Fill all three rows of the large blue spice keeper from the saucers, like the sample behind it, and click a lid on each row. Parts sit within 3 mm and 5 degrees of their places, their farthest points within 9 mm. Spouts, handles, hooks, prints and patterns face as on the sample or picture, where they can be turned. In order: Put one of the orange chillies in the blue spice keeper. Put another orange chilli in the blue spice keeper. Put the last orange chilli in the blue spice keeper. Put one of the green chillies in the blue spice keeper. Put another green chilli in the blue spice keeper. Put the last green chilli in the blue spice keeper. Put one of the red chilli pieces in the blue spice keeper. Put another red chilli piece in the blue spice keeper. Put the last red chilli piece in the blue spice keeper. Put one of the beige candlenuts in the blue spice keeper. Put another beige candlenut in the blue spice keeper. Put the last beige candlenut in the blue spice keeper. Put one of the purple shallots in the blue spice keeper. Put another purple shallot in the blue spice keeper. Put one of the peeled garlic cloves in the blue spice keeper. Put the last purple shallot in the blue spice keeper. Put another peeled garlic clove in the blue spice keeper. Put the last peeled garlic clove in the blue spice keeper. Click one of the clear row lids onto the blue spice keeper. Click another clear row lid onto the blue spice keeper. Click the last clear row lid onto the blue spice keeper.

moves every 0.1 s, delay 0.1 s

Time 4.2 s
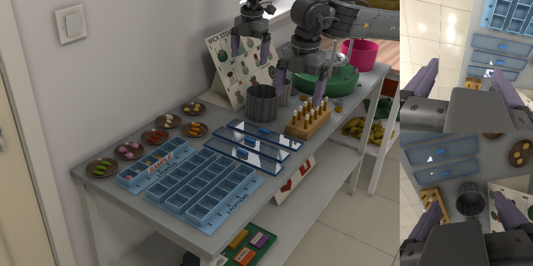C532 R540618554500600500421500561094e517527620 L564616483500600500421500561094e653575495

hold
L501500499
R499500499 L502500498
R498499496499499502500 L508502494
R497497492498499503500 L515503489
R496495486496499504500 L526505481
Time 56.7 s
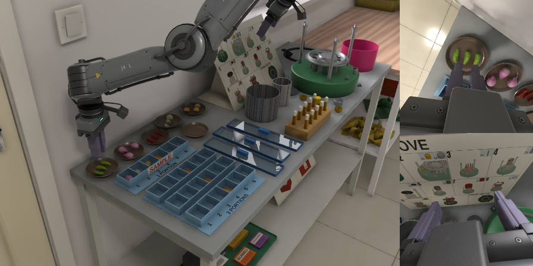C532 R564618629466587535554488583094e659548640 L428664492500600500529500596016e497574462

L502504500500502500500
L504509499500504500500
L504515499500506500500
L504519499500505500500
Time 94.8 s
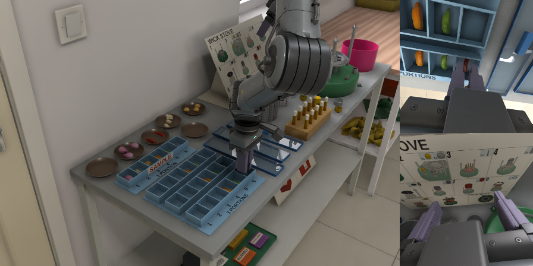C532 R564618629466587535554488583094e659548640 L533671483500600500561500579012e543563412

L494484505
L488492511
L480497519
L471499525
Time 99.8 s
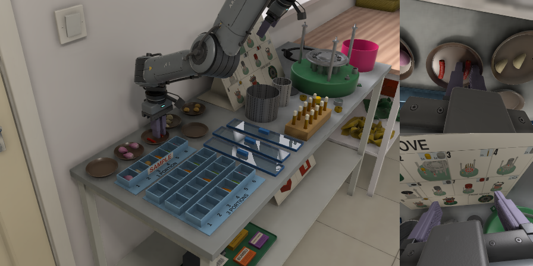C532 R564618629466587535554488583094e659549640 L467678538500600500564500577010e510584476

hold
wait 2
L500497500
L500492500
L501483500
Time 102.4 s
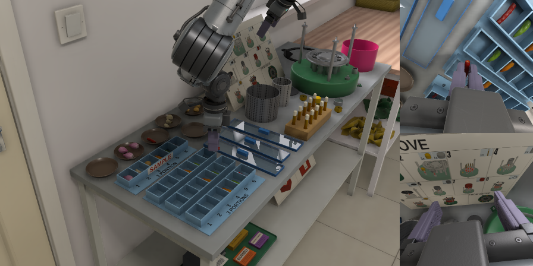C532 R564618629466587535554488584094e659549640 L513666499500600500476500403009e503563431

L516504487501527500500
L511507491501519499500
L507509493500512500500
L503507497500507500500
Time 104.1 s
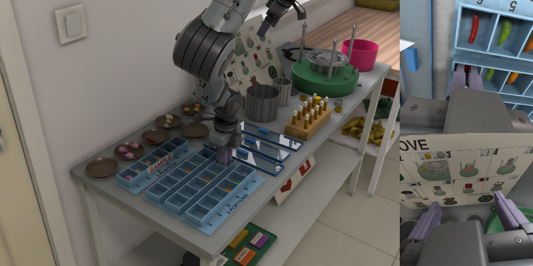C532 R564618629466587535554488583094e659549640 L520678493500600500438500421009e503563430

hold
hold
hold
hold
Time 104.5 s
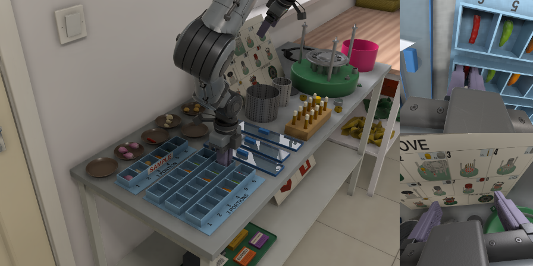C532 R564618629466587535554488583094e659549640 L520678493500600500438500421012e504563430

hold
L500497500
L500492500
L500484500
L500478500500500500503
L500476500
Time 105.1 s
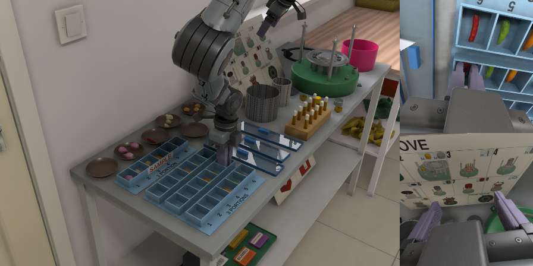C532 R564618629466587535554488583094e659549640 L520673493500600500439500421012e502560428

L499477500500499500500
L497484502500496500500
L495493503500492500500
L491498506500486500500
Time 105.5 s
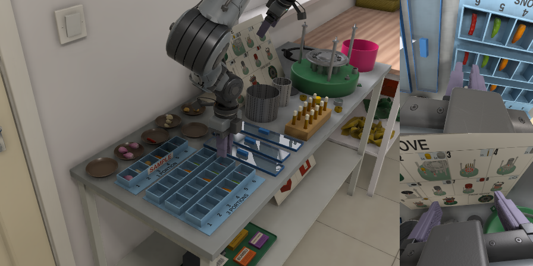C532 R564618629466587535554488583094e659549640 L519665493500600500441500419015e501558427

L487500509500479500500
L481500513500471500500
L476500515499465500500
L472500517499458500500
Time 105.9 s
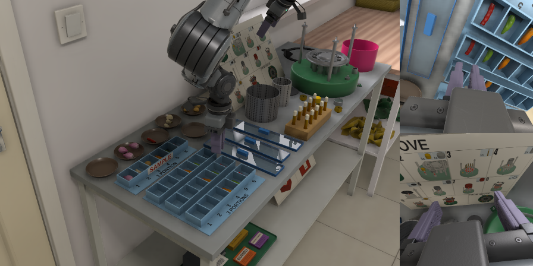C532 R564618629466587535554488583094e659549640 L512665498500600500475500403015e502561430

L469500519500453500500
L467500520500450500500
L466500521500448500500
L465500522500447500500
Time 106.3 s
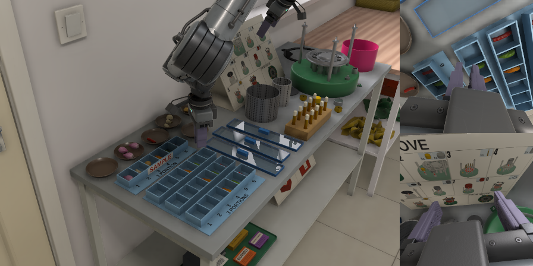C532 R564618629466587535554488583094e659549640 L500665505500600500536500407015e503566435

L465500522499447500500
L465500522499447500500
L466500522500447501500
L467500520500448501500
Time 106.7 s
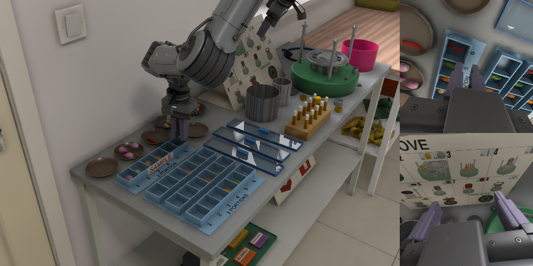C532 R564618629466587535554488583094e659549640 L485665515501600500592499461015e505574446

L468500520499450500500
L469500519499454500500
L473499517500459501500
L478500513500466501500
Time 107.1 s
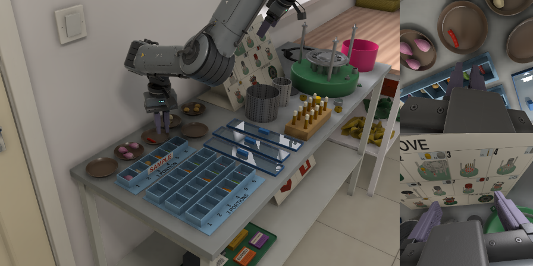C532 R564618629466587535554488583094e659549640 L470665524501600500594499535015e505579460

L483500510500473500500
L487499509500481500500
L492500505500488501500
L495500503500493501500
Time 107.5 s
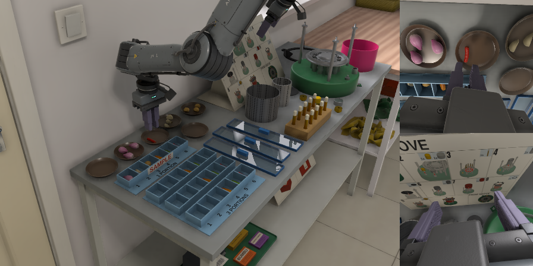C532 R564618629466587535554488583094e659549640 L463665529501600500571500571015e505581468

hold
hold
L500500500500500500500
hold
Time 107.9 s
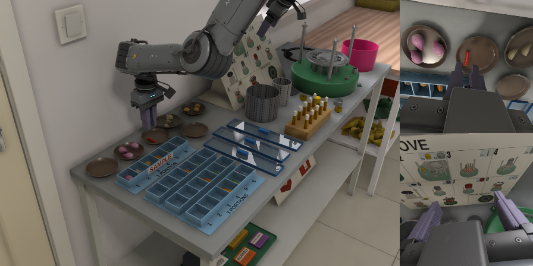C532 R564618629466587535554488583094e659549640 L461665530500600500566500575015e505581469

hold
L500503501
L501507501
L502513501500499500500
L502519501
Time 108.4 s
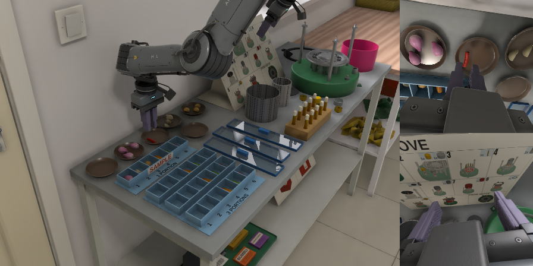C532 R564618629466587535554488583094e659549640 L461668530500600500566500575015e505581469

L501522501
L500521500
L500515500
L500508500
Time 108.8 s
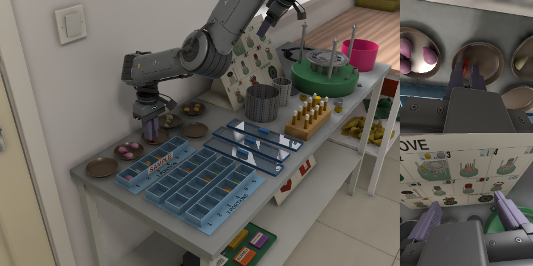C532 R564618629466587535554488583094e659549640 L462676530500600500565500576015e505581471

L501503501
L502501502
L502500503
L502500503
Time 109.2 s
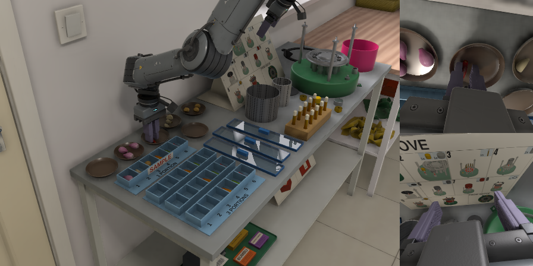C532 R564618629466587535554488583094e659549640 L463677531500600500565500576015e505581472

L500500501
L500500499
L499500498
hold
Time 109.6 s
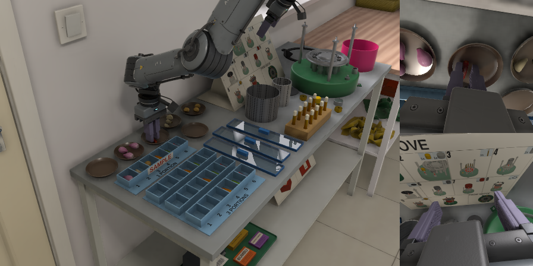C532 R564618629466587535554488583094e659549640 L463677531500600500565500576015e506581472

L499500499
hold
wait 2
L500501500
L500502500
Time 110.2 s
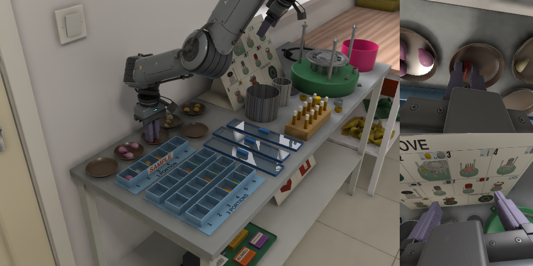C532 R564618629466587535554488583094e659549640 L462677531500600500565500576015e505581471

L500502500
L500502500
hold
hold
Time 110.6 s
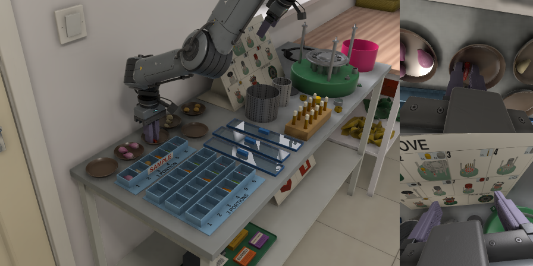C532 R564618629466587535554488583094e659549640 L462678531500600500565500576015e505581472

L500500500500500500494
hold
hold
hold
hold
